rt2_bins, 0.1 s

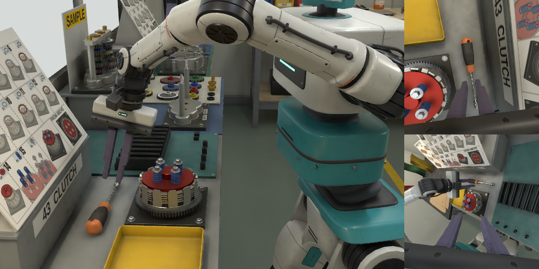R 382 -226 306, 15 69 -71, -9 -70 -71, 46. L 534 0 75, 24 -3 -97, 95 -22 24, 19. Base. Camera 484 970 549, -14 -92 -37, -99 15 0

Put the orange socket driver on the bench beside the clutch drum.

0 128 128 128 128 128 128 163 121 130 145 128 128 128 155 128 128 128
